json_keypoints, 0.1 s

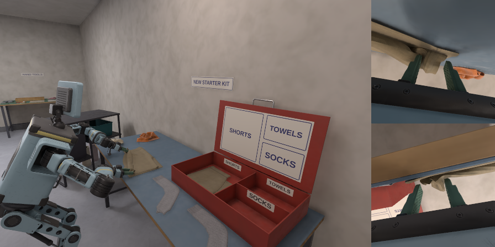R 512 -207 848, 95 1 -32, -1 100 0, 46. L 622 193 854, 84 -2 -54, 1 100 -1, 46. Base. Camera 88 -1450 1561, 58 77 -26, 80 -60 1
{"right": {"points": [397.9, -208.2, 886.2, 512.0, -239.3, 847.8, 511.1, -173.8, 847.8]}, "left": {"points": [520.8, 195.3, 919.2, 622.1, 226.3, 854.0, 621.3, 160.6, 854.5]}, "base": [0.0, 0.0, 0.000]}

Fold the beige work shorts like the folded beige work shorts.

{"right": {"points": [395.0, -212.5, 891.0, 508.6, -243.7, 851.1, 507.7, -178.2, 851.0]}, "left": {"points": [518.0, 198.5, 921.9, 618.7, 229.8, 855.7, 617.8, 164.0, 856.1]}, "base": [-0.1, 0.0, 0.000]}
